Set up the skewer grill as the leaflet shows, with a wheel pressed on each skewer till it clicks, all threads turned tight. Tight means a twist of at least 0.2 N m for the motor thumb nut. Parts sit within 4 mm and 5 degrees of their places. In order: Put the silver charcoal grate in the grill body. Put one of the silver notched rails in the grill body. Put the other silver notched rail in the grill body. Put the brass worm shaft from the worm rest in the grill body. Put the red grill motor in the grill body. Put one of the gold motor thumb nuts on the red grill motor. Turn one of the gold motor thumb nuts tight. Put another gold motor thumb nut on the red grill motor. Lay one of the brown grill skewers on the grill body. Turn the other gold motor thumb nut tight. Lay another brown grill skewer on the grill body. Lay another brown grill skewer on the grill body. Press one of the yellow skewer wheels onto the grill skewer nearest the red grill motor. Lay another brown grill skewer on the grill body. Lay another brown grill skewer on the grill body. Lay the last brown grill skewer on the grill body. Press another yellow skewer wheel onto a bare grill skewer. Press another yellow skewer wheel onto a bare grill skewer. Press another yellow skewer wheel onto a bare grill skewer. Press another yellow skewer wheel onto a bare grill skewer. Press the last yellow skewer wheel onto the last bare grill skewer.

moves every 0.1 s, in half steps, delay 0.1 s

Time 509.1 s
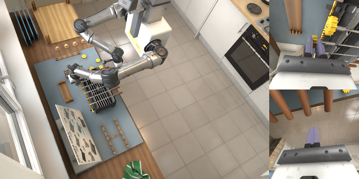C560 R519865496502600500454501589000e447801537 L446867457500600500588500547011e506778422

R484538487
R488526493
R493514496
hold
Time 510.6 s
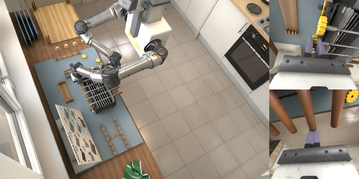C560 R514872493500600500454500589000e448804536 L450867460500600500588500547011e507777421

R488500493499500502500 L517504510503500495500e511518485
R481500490497500505500 L521506511504500493500
R476500487496500507500 L527508516506500490500
R472500486 L527510518505502488500
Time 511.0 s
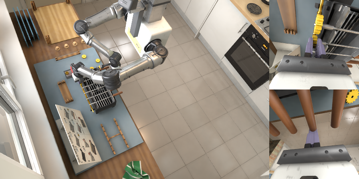C560 R514872493500600500453500588000e448804536 L452867460499600500588501547011e508778419

L528510520505502488500
R471500484
R474500486
R479500489 L520508516504502491500
R488498493499502502500 L511506510503502495500
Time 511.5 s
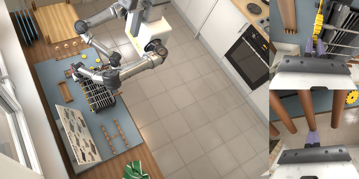C560 R514872493500600500452500588000e448803536 L452867460500600500588500547011e508778419

R495498497500502500500 L504504507501502498500
R502500501502502500500 L499502502500500500500
R507498504 L498502500
R512494507
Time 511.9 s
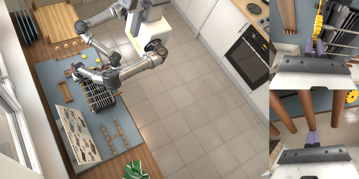C560 R514872493500600500453500588000e449804536 L452867461500600500588500547011e508779419

R515484511 L496502499
R512472516500502500540 L493502498
R498458523500506500540 L491502496
R477450531500510500540 L491502496
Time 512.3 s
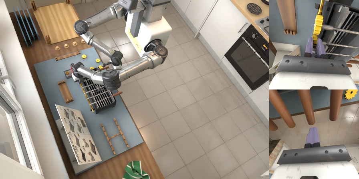C560 R517868495500600500454500589000e448802537 L451867460500600500588500547011e508779419

R451448541500516500540 L493502498
R430454550500520500540 L496502499
R418464558500524500540
R412478561500524500540
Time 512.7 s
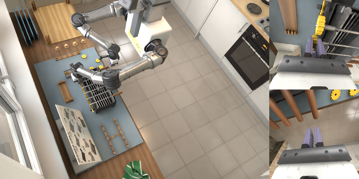C560 R508859503500600500463500593014e442795548 L450867460500600500588499547011e508779419

R408490562500524500533
R408502562502524500500
R410518562502526500500e493486621
R416532558500526500500
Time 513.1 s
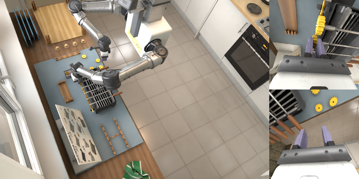C560 R490856515500600500480500598050e436790574 L450867460500600500588499547011e508779419

R420546553500524502500
R424560552500524502500
R426568549500524500500
R428570551500524500500
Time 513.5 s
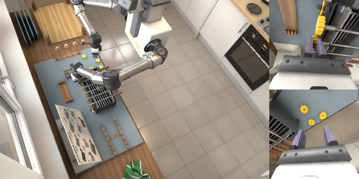C560 R473865527500600500498500600056e437791595 L450867460501600500589499547011e508780419

R428570549500524500500
R428572549500524502500e518520547
R429570547500524502500e515516535
R435566545500522500500e513516528
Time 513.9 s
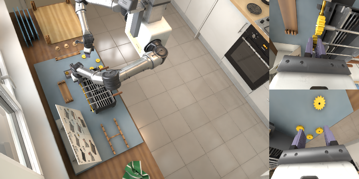C560 R456882538500600500517500598056e442797610 L450867460501600500589499547011e508780419

R447558536500518500500
R459548527500514500500
R477530514
R489516507500504502500
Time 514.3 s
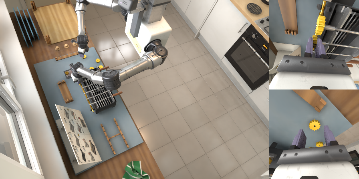C560 R447892545501600500528500596056e443800612 L450867460501600500589499547011e508780419

hold
hold
R500500500
hold
hold
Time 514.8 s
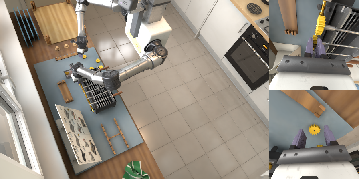C560 R446894546500600500530500595056e444801612 L450867460501600500589499547011e508780419

R500506500 L500502500
R498512499 L502502501
R498520499 L507502502
R500526500 L507502502
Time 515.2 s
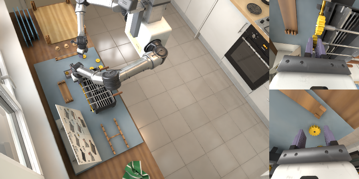C560 R445896545500600500530500595056e444802611 L451867460500600500588500547011e508779419

R500530502 L507502502
R500528500498500500460 L504502501500500500517
R500520500500500500460 Le495494505
R500510500500500500460
